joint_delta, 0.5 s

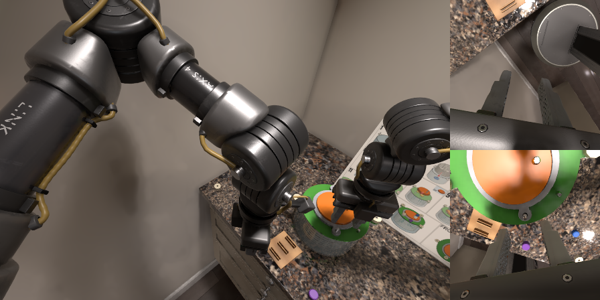R joints 108 37 -115 125 -70 3 5, 433 -252 181, 0 0 -100, -17 -99 0, 40. L joints 113 -8 -106 121 -63 10 -54, 339 -20 212, 0 0 -100, -100 3 0, 36. Torso joints 884. Base. Camera 131 11 675, 72 9 -69, 13 -99 0

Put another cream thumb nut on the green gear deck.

R499496500496500501501500 L499504499502501499498500 B500500512
